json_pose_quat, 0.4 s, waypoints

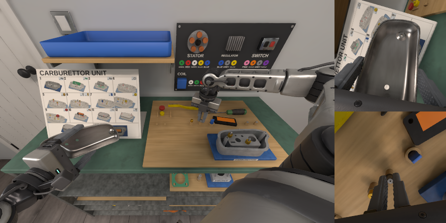R 374 -412 51, 0 0 -100, -89 -45 0, 11. L 446 45 135, 71 -68 -20, -25 3 -97, 89. Base. Head -33 40. Camera 111 -46 449, 64 -42 -64, -54 -84 0
{"right": {"position": [0.374, -0.412, 0.051], "rotation": [0.000, 0.852, -0.523, 0.000], "gripper": 0.011}, "left": {"position": [0.446, 0.045, 0.135], "rotation": [0.202, -0.359, 0.688, -0.598], "gripper": 0.089}, "base": [0.000, 0.000, 0.000], "head": [-0.575, 0.698]}

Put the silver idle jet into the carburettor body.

{"right": {"position": [0.373, -0.412, 0.064], "gripper": 0.008}, "left": {"rotation": [0.202, -0.359, 0.687, -0.598], "gripper": 0.079}}
